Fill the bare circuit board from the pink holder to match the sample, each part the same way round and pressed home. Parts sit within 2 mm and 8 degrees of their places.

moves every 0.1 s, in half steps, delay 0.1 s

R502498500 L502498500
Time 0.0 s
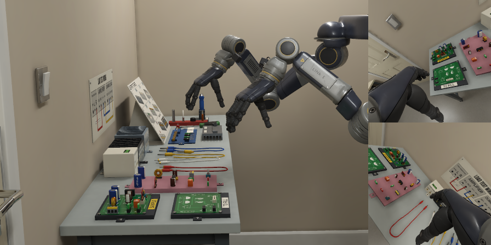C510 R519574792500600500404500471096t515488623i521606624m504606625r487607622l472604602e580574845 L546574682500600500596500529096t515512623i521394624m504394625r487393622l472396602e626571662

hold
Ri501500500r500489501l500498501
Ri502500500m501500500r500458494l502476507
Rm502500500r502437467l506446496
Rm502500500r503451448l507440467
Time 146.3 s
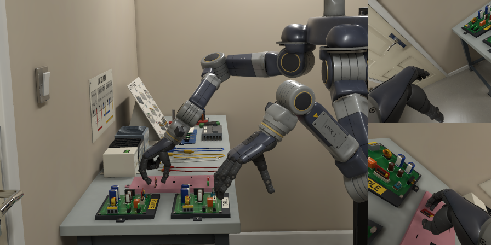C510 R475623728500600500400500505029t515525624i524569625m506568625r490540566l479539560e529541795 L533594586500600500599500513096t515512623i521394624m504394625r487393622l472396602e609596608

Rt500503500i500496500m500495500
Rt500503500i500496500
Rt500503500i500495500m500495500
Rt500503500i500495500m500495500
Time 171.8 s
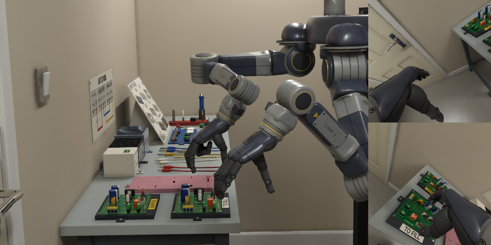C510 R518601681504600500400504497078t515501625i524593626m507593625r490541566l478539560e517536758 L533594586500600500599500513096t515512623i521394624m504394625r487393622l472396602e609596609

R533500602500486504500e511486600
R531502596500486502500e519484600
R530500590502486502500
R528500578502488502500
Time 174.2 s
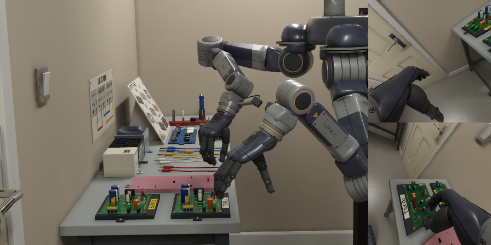C510 R522601694500600501426501433019t515530623i523564625m506564624r490540565l478539559e524526786 L533594586500600500599500513096t515512623i521394624m504394625r487393622l472396602e609596608

R484500444498464500500t500497501i500503501m500502501r500500501l501500500e490488468
R484498444498462500500
R484500442500462500500l500500501
R482500442500464502500
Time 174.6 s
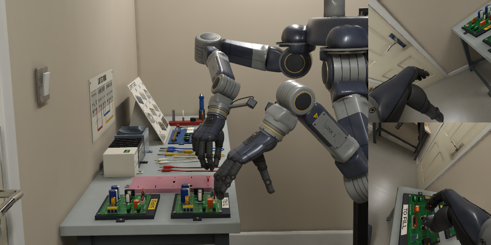C510 R518601680501600500448500415022t515529624i523566626m506565625r490540566l479539559e522523778 L533594586500600500599500513096t515512623i521394624m504394625r487393622l472396602e609596608

R484502444498464500500
R484506444498462500500e488514456
R484512444498462502500
R486522448500466502500
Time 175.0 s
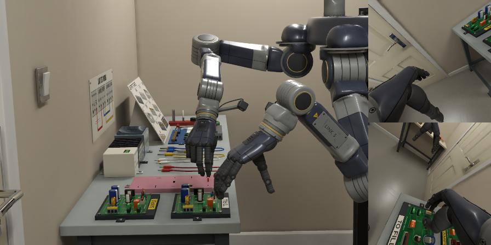C510 R514602667500600500474500403024t515527624i523566626m506566625r490540566l479539560e519523767 L533594586500600500599500513096t515512623i521394624m504394625r487393622l472396602e609596608

R488532454500470500500
R492544468500478500500
R496550484498486502500e500548480
R500542496e500528486
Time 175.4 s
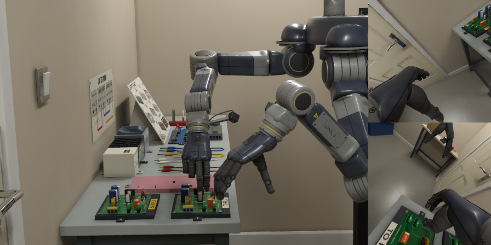C510 R511612657500600500495500400024t515527624i523566626m506566625r490540566l479539560e517538758 L533594586500600500599500513096t515512623i521394624m504394625r487393622l472396602e609596609

R502530500
R500520502
R500514502500500500500
hold
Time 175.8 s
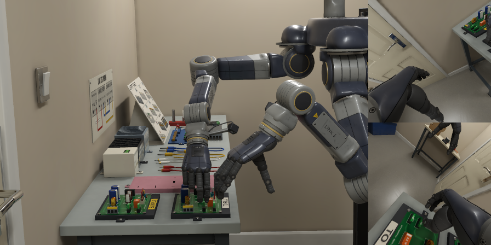C510 R511617657500600500495500400024t515527624i523566626m506566625r490540566l479539560e517541757 L533594586500600500599500513096t515512623i521394624m504394625r487393622l472396602e609597608

hold
hold
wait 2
R502502502
R500506504
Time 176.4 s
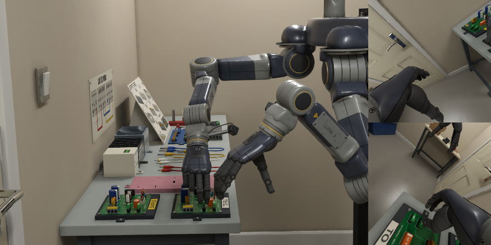C510 R511618657500600500495500400024t515527624i523566626m506566625r490540566l479539560e518542757 L533594586500600500599500513096t515512623i521394624m504394625r487393622l472396602e609597608

R500508504
R500508502
R502506502
R504506502
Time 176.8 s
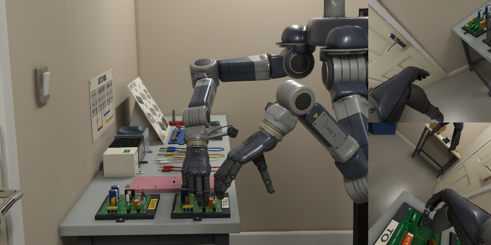C510 R511620657500600500495500400024t515527624i523566626m506566625r490540566l479539560e518543756 L533594586500600500599500513096t515512623i521394624m504394625r487393622l472396602e609597608

R502508502
R502510504
R502510504
R502510504
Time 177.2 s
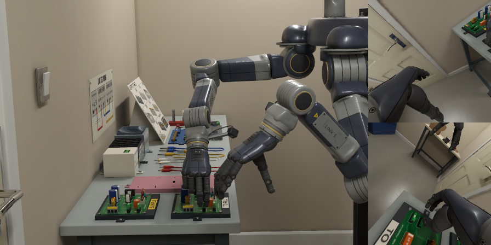C510 R511620657500600500495500400023t515528624i523566626m506566625r490540566l479539560e518543756 L533594586500600500599500513096t515512623i521394624m504394625r487393622l472396602e609597608

hold
Rt499499501
Rt499498501
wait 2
R502506504
R502502504t499497501
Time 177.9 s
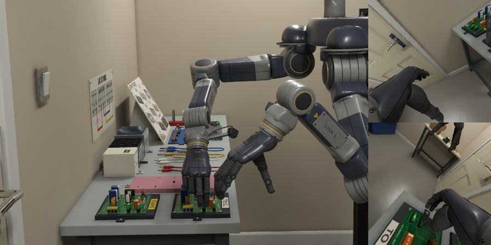C510 R511620657500600500495500400023t515529624i523566626m506566625r490540566l479539560e518543756 L533594586500600500599500513096t515512623i521394624m504394625r487393622l472396602e609597608

R502494504
R502486504t499496500
R502470502t500499500
R502452504t500501500e498468504
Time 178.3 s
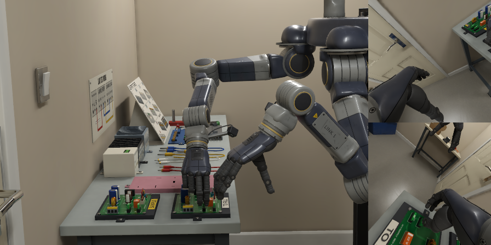C510 R511619657500600500495500400025t515526625i523566626m506566625r490540566l479539560e518543757 L533594586500600500599500513096t515512623i521394624m504394625r487393622l472396602e609597608

R506436510500504500500t500502500
R508430520500512500500
R512442538500522500500
R516460554500532500500
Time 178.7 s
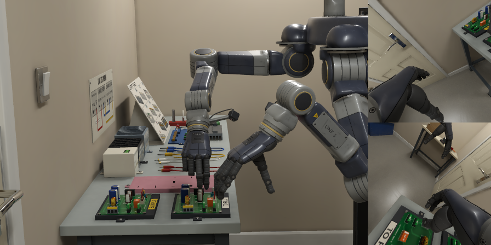C510 R512606659500600500491500400024t515527625i523566626m506566625r490540566l479539560e517533760 L533594586500600500599500513096t515512623i521394624m504394625r487393622l472396602e609596608

R520478560500536500500e514430538
R522488560500536500500
R522494560500538498500
R520496560500538498500
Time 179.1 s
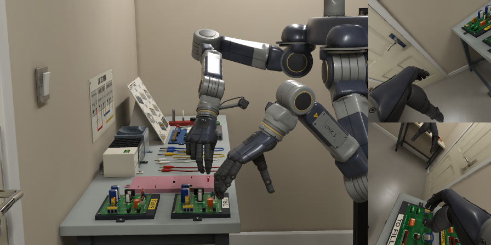C510 R516600673499600500463500407024t515527625i523566626m506566625r490540566l479539560e521517771 L533594586500600500599500513096t515512623i521394624m504394625r487393622l472396602e609596608

R520498562500538500500
R520500560500538500500
R520500560500538500500e510506534
R520500560500536500500e510504534
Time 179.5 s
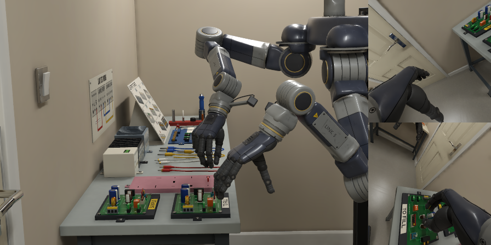C510 R519600685500600500440500420024t515527625i523566626m506566625r490540566l479539560e523519779 L533594586500600500599500513096t515512623i521394624m504394625r487393622l472396602e609596608

R520500560500536500500e510508532
R520500560500538498500e510508528
R520500560502538498500e510508522
R520500558502536500500e508508520
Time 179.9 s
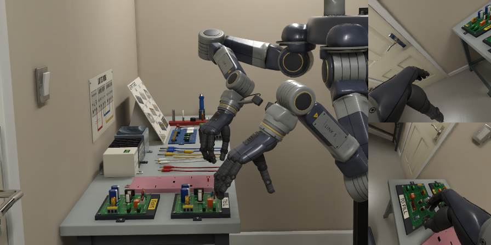C510 R524599700500600499418500443024t515527625i523566626m506566625r490540566l479539560e526521787 L533594586500600500599500513096t515512623i521394624m504394625r487393622l472396602e609596608

R518500556500534500500e510508516
R516502552500532500500
R516502546502528500500
R514502538502522500500
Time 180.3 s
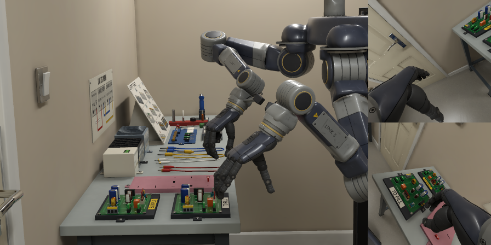C510 R527600712500600499406500466024t515527625i523566626m506566625r490540566l479539560e528523791 L533594586500600500599500513096t515512623i521394624m504394625r487393622l472396602e609596608

R512504530500518500500
R508506522500514500500
R506504512
hold
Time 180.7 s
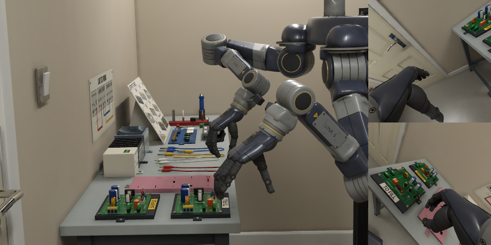C510 R529601717500600499402500478024t515527625i523566626m506566625r490540566l479539560e528525793 L533594586500600500599500513096t515512623i521394624m504394625r487393622l472396602e609596608

R502500502
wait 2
Rt500497500i500503500m500504500
Rt500489500i500511500m500512500
Rt500481500i500519500m500519500
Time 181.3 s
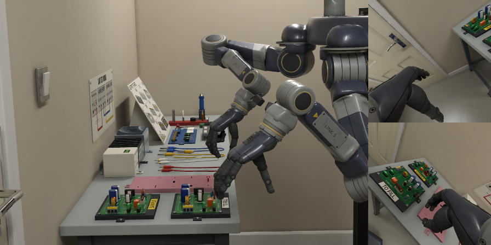C510 R529601718500600500402500478028t515525625i523568626m506569625r490540566l479539560e528525793 L533594586500600500599500513096t515512623i521394624m504394625r487393622l472396602e609596608

Rt500476500i500524500m500523500
hold
Ri500508499
Rt501497499
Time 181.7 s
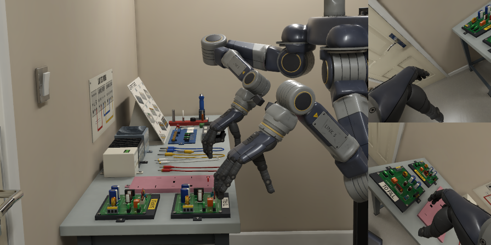C510 R529601718500600500402500478077t514501625i523594626m506593626r490540566l479539560e528525793 L533594586500600500599500513096t515512623i521394624m504394625r487393622l472396602e609596608

Rm500501500
hold
hold
hold
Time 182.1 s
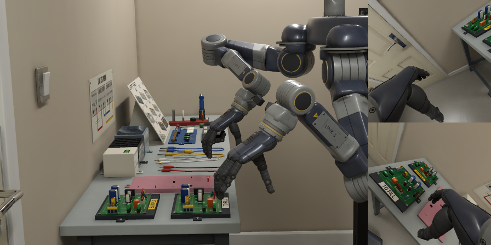C510 R529601718500600500402500478080t515499624i523594625m506594625r490540566l479539560e528525793 L533594586500600500599500513096t515512623i521394624m504394625r487393622l472396602e609596608

hold
hold
hold
hold
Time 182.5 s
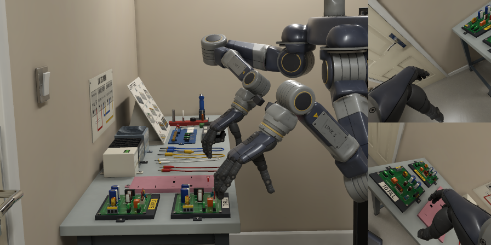C510 R529601718500600500402500478080t515499624i523594625m506594625r490540566l479539560e528525793 L533594586500600500599500513096t515512623i521394624m504394625r487393622l472396602e609596608

hold
hold
hold
hold
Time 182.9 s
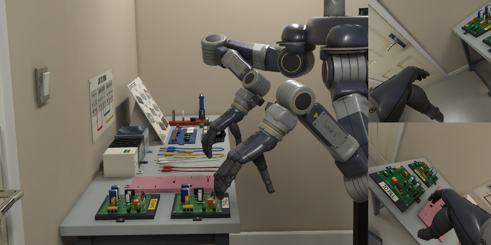C510 R529601718500600500402500478080t515499624i523594625m506594625r490540566l479539560e528525793 L533594586500600500599500513096t515512623i521394624m504394625r487393622l472396602e609596608

done
